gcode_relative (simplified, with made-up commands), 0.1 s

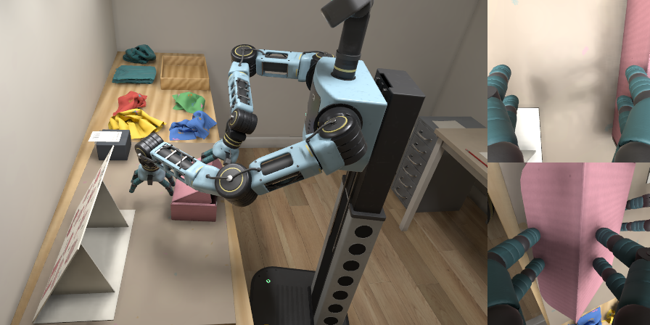R 403 16 937, 38 4 -92, 92 10 39, 55, tips 19 -36 132, 19 35 131, -19 35 131, -19 -36 131. L 599 47 879, 12 -34 -93, -99 -15 -8, 112, tips 19 65 132, 19 -66 131, -19 -66 131, -19 65 132. Base. Camera 283 997 1669, 2 -82 -57, -99 -8 8

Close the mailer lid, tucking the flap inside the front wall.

T1 G91 G1 X6.0 Y0.2 Z-2.5 A-0.2 B3.7 C-0.1 S54.6
